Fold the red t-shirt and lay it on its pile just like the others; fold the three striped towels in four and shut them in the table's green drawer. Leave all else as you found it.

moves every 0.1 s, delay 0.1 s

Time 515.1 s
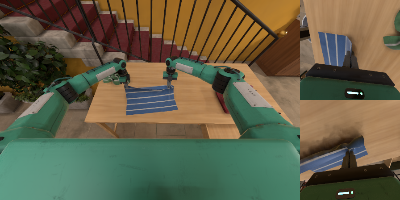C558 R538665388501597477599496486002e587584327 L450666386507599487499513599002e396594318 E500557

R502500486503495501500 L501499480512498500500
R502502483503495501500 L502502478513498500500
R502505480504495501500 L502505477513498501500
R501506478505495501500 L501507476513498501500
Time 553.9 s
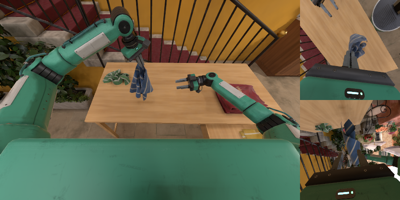C558 R544631365402522499501500400046e633606280 L487591365526596514434528430003e392570325 E500557

R502504499500501503500 L499499498495486496500
R501504498500500502500 L499499498495486496500
R501503498500500502500 L500499499496486496500
R502503499500500503500 L499499499496486496500
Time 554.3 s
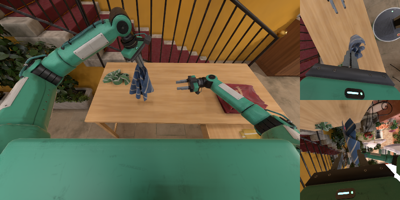C558 R545633365402518500500500400046e633607279 L487591365528595513449526418003e392571324 E500557

R502504499500500503500 L499499499496486496500
R502504499500500503500 L499499499496485496500
R502503499500500503500 L499499498496485496500
R502504498500500503500 L499499498495486496500
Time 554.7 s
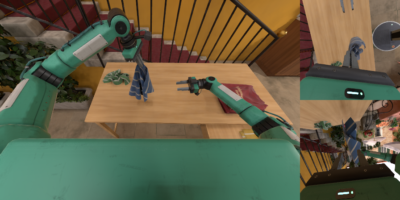C558 R546635365401513500500500400046e631610278 L487590365531594513473522406003e391573323 E500557

R502504498501500503500 L499499499495486496500
R502503499 L499499499496487496500e499501499
R501501499500500501500 L499499498498492498500
hold
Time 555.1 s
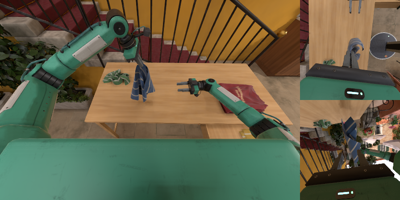C558 R547637365400509500500501400046e630612278 L487590365534593513492517402003e390574323 E500557

L499499499
hold
hold
hold
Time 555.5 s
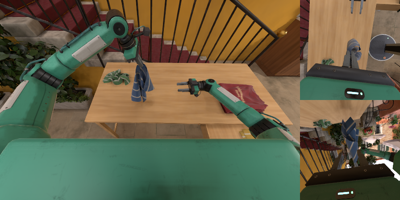C558 R547637365400509500500500400046e630612278 L487590365534593514494517402003e390574323 E500557

R499499499
R498499500 L498499498
hold
hold
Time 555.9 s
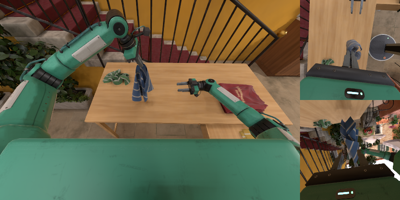C558 R547637365400509500500500400046e630612278 L487590365534593514494517402003e390574323 E500557

hold
hold
hold
hold
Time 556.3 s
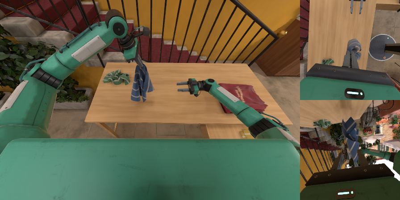C558 R547637365400509500500500400046e630612278 L487591365534593514494517402003e390574323 E500557

hold
hold
hold
hold
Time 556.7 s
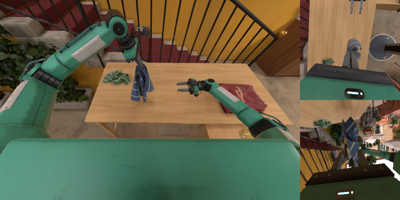C558 R547637365400509500500500400046e630612278 L487591365534593514494517402003e390574323 E500557

hold
hold
hold
hold
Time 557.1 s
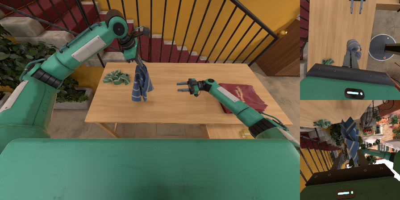C558 R547637365400509500500500400046e630612278 L487591365534593514494517402003e390574323 E500557

hold
hold
hold
hold
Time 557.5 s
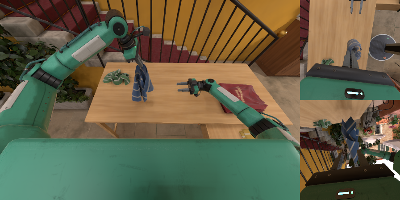C558 R547637365400509500500500400046e630612278 L487591365534593514494517402003e390574323 E500557

hold
hold
hold
hold
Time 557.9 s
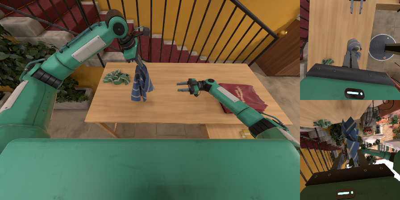C558 R547637365400509500500500400046e630612278 L487591365534593514494517402003e390574323 E500557

hold
hold
hold
hold
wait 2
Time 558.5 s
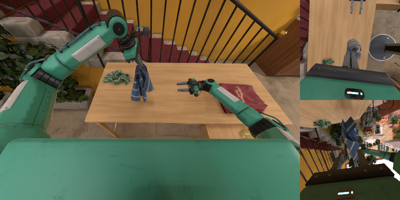C558 R547637365400509500500500400046e630612278 L487591365534593514494517402003e390574323 E500557

hold
hold
hold
hold
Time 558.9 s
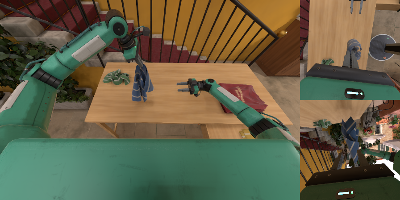C558 R547637365400509500500500400046e630612278 L487591365534593514494517402003e390574323 E500557

R499501498 L487500499499499501500
R498503498500500499500 L474501499499498502500
R497503499 L469501498499498502500
R497503499500500498500 L468501498498498503500
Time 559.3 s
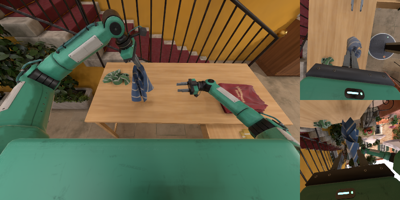C558 R547638365400510500500500400046e629612278 L480591365532594513495516401003e384574319 E500557

R498504499 L469501499498499503500
R499504499500500499500 L470501499499499502500
R499504498500500499500 L471502499499499503500
R498504498500500498500 L470502498498498503500
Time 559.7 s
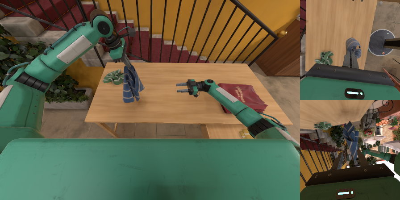C558 R546640365401511500500500400046e629613278 L469592365529595512496514401003e378574315 E500557

R498504499e499498505 L470501499498498503500
R498504499500500499500 L470502499499498503500e484495488
R499505499500500498500 L471506499499498503500
R498507498500500498500 L473510498499499503500
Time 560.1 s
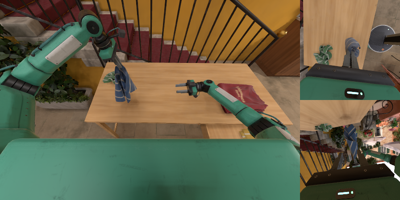C558 R546642365401513500500500400046e629612279 L456593365524596510498511401003e371572310 E500557

R498507498500500498500 L474512499499499503500
R498507499500500497500 L474512499499498503500
R498507499 L473512499499498503500
R497508499500500498500 L476513499499498503500
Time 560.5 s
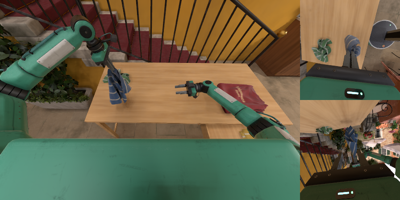C558 R545646365401517500500500400046e629612279 L444598365520598509499510400003e365573304 E500557

R498508499500500498500 L494516498499499502500
R499507499501500498500 L513520498499500502500
R499507499500500497500 L524522499499500502500
R499508499500500497500 L525521500
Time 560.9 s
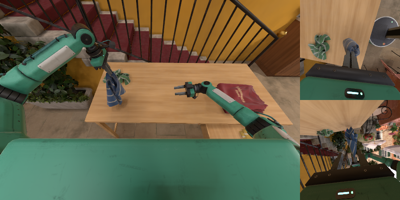C558 R544650365402520500500500400046e628613280 L442607365516598508500508400003e366577304 E500557

R499507499 L523521499500499501500
R498507498500500498500 L522521498500500502500
R497506498500500498500 L522518498e516507512
R498505499500500498500 L522515499500500501500
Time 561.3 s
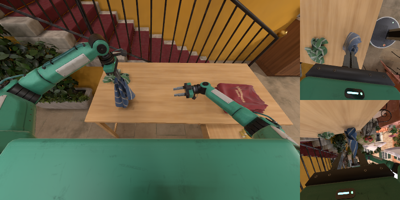C558 R543653365403524500500500400046e627614280 L453617365513599507500507400003e372581308 E500557

R498505499500500498500 L522514499500501501500
R498505499500500498500 L523514498500501501500
R498505499 L523514499500501501500
R499505499500500498500 L522514499500501501500
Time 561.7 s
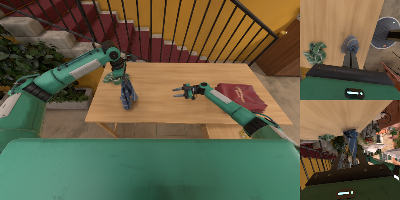C558 R543656365403526500500500400046e626614281 L461623365512599507499507400003e377584312 E500557

R499505498 L522514499500501501500
R499505499501500498500 L522513498500501501500
R498506499501500498500 L522510499501501501500
R498507499500500498500e497499506 L522507499501501501500
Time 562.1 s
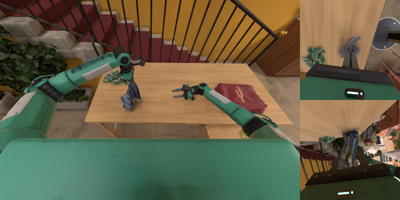C558 R542659365404528500500500400046e625615281 L471629365510599506497507400003e386587316 E500557

R497507498500500498500 L522505498500501501500
R498507499500500497500 L522505499500501500500e518501509
R498507499 L522505499500502500500
R497507499500500498500 L522504499500502501500
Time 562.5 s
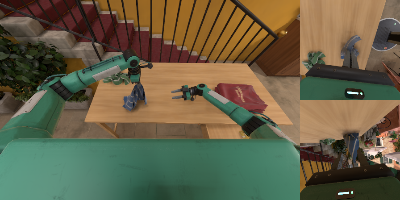C558 R541663365405532500500500400046e624615282 L482633365509599507495507400003e396589321 E500557

R496509498500500497500 L524500499501503501500
R497510499500500497500 L526495499501504500500
R497511499500500496500 L527493498501504500500
R497510499 L525494498500504500500
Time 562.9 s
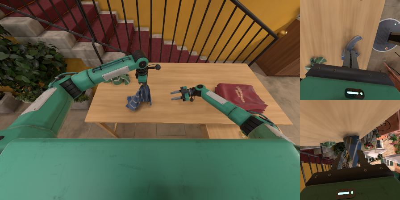C558 R540667365406535500500500400046e623615283 L492633365508599507490508401003e403590324 E500557

R498506499500500498500 L516496499
hold
hold
L498499498
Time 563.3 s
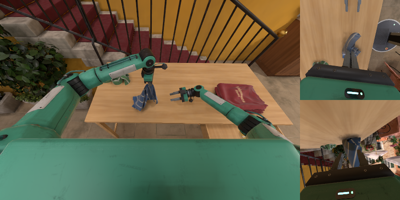C558 R539670365407537500500500400046e622616283 L499632365508599507487508401003e409589326 E500557

hold
hold
hold
hold
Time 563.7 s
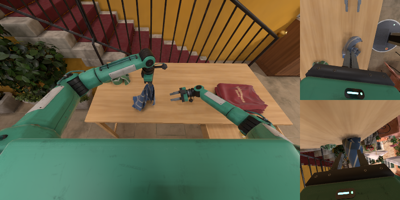C558 R540670365407538500500500400046e622616283 L500632365509599507487508401003e410589326 E500557

hold
hold
hold
hold
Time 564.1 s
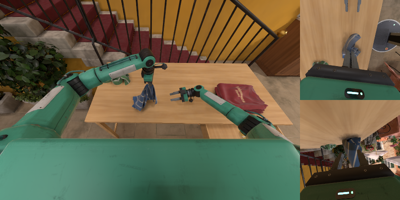C558 R540670365407538500500500400046e622616283 L500632365509599507487508401003e410589326 E500557

hold
hold
hold
hold
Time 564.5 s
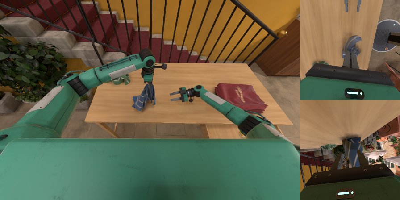C558 R540670365407538500500500400046e622616283 L500632365509599507487508401003e410589326 E500557

hold
hold
hold
hold
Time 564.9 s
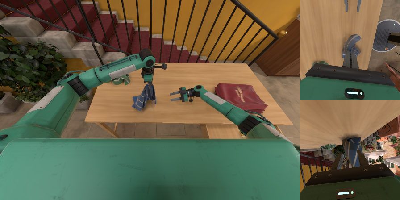C558 R540670365407538500500500400046e622616283 L500632365509599507487508401003e410589326 E500557

hold
hold
hold
hold
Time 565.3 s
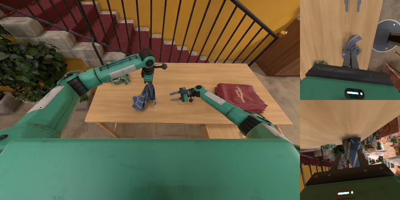C558 R540670365407538500500500400046e622616283 L500632365509599507487508401003e410589326 E500557

hold
hold
hold
hold
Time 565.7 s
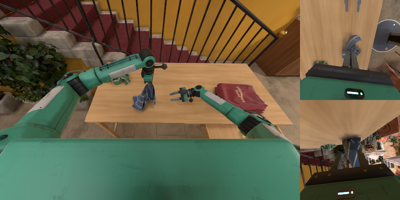C558 R540670365407538500500500400046e622616283 L499632365509599507487508401003e410589326 E500557

hold
hold
hold
hold
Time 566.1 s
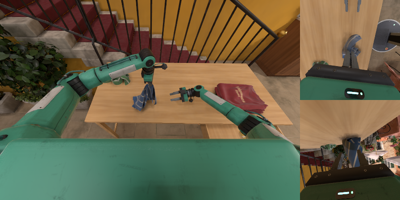C558 R540670365407538500500500400046e622616283 L500632365509599507487508401003e410589326 E500557

hold
hold
hold
hold
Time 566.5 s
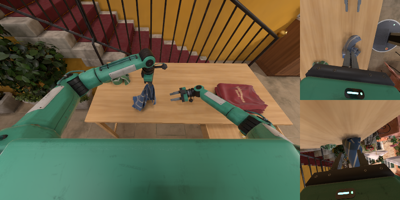C558 R540670365407538500500500400046e622616283 L500632365509599507487508401003e410589326 E500557

hold
hold
hold
hold
R500489496500500502500 L495487499500500502500
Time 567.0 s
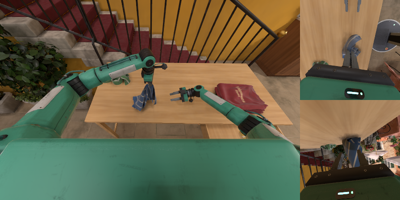C558 R540670365407538500500500400046e622616283 L500632365509599507487508401003e410589326 E500557

R502479492500500504500 L492475499500500505500e502482507
R503476491501500504500 L492470498499500506500e502479508
R503476491501500505500 L492470498499500505500e503482507
R503476492500500505500 L491471499499500505500e505482507
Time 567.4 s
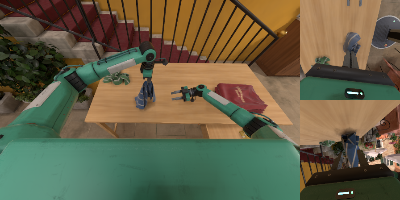C558 R541662363406533500500501400046e626614281 L497622365502600506486506401003e410583328 E500557

R502476492500500505500 L491471499499500506500e505479507
R502478493500500505500 L491472499e500475506
R502479493500500505500 L490473499500500503500e496471505
R502478493500500504500 L489474499500500503500e494468504
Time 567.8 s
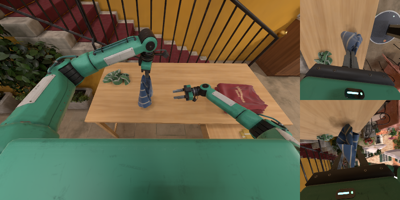C558 R543651359403525500500500400046e631612276 L493608365495600506486505401003e409571331 E500557

R501479493500500504500 L490474498499500502500e494467503
R501479494500500505500 L491474498499500502500e495466502
R502479494500499505500 L490474499500500503500e496466501
R502479493500499505500e501500499 L490473499e497467500
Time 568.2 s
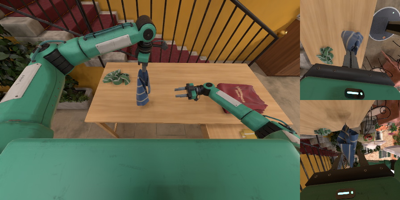C558 R544643357402519500500500400046e633610274 L490598365492600505486504401003e407559332 E500557

R502480493500500505500e505495497 L491475499500500502500e497470499
R501488495e503496499 L494484498e500481499
hold
R498499499
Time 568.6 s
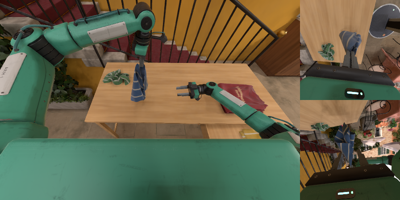C558 R545637355401514500500500400046e636609272 L487590365489599506486504401003e405547332 E500557

hold
hold
hold
hold
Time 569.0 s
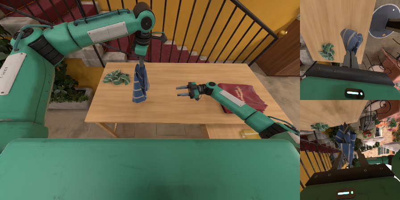C558 R544637355401514500500500400046e636609271 L487591365489599506486504401003e406547331 E500557

R499499498
hold
hold
hold
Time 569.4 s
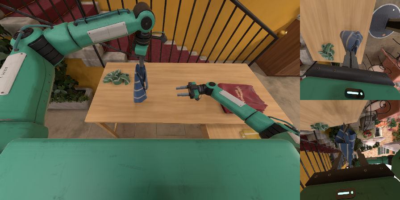C558 R544637355401514500500500400046e636609271 L487590365489599506486504401003e405547331 E500557

hold
hold
hold
hold
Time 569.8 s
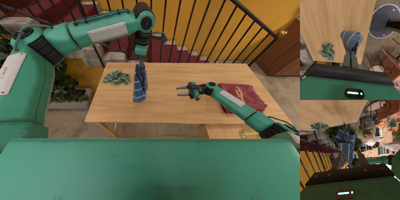C558 R544637355401514500500500400046e636609271 L487590365489599506486504401003e405547331 E500557

hold
hold
hold
hold
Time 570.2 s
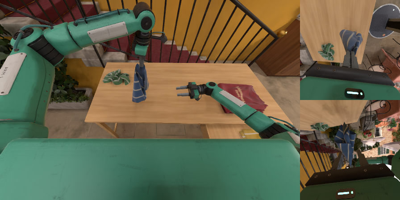C558 R544637355401514500500500400046e636609271 L487590365489599506486504401003e405547331 E500557

hold
hold
hold
hold
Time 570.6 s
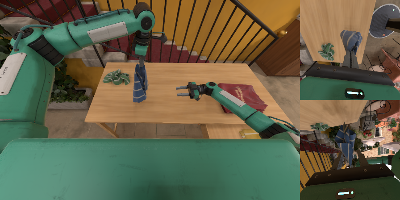C558 R544637355401514500500500400046e636609271 L487590365489599506486504401003e405547331 E500557

hold
hold
hold
hold
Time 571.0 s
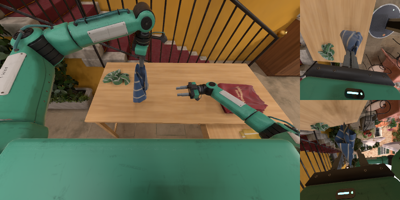C558 R544637355401514500500500400046e636609271 L487590365489599506486504401003e405547331 E500557

hold
hold
hold
hold
R499498497500502500500 L498499501499499495500
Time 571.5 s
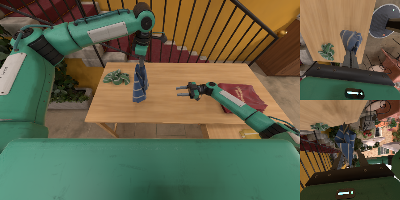C558 R544637355401514500500500400046e636609271 L487590365489599506486504401003e405547331 E500557

R499497496500503500500 L497499502498499489500
R499497495500504501500 L496500502498499487500
R498497495501504501500 L496500502499499486500
R499497495501504501500 L497499502499499487500
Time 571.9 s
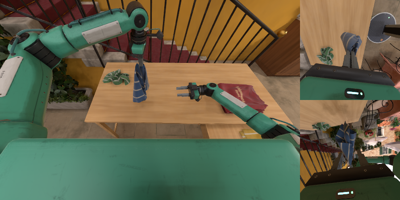C558 R544637354401513504496500400046e637609269 L486591366502600504487504401003e400551330 E500557

R499496495500504501500 L498499502498499487500
R500498495500504500500 L498499503498498487500
R500498495500503500500e501503493 L497500502498498487500
R499497495500503501500e499506491 L497499502499499487500
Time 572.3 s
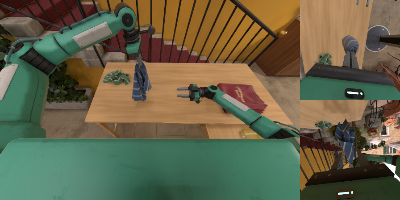C558 R544636352401512510490500400046e639608265 L486591368522598502490504401003e392557326 E500557

R498497495500504501500e498507491 L497498502499499486500
R499497495500504501500 L497498502498499486500
R499497495500504501500 L497499503498499487500
R499497495501504501500 L498499503499499487500
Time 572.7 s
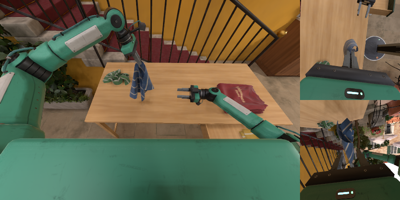C558 R544635350402511516484500401046e640610259 L485590370543590500493503400003e384565321 E500557

R499498495501504501500e499505491 L497500503499499487500
R499497496500504501500e498507491 L498499502499499487500
R499497495500503500500e498507491 L498499502500499487500e490514489
R499497495500503500500e499504492 L498499502500499487500
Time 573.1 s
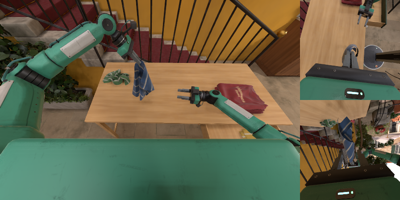C558 R544634349403510521479500402046e640611256 L484590371558582499495503400003e380571318 E500557

R500497495500504501500e500501492 L497499502499499487500
R500497495501504501500e501500493 L497500503499499487500
R500498495501504501500 L497499503500499487500
R499498495500504501500 L498499503500500487500
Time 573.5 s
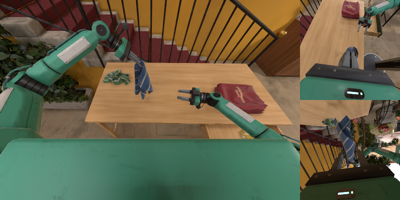C558 R545633347404509527473501404046e641612250 L483591373574567500497503400003e376579312 E500557

R499497495500504501500e498505491 L498498502499500486500
R500497495500504501500e496507490 L497498502499499486500
R499498495500503500500e497507491 L497499502499499488500
R499498497 L498499501500500493500
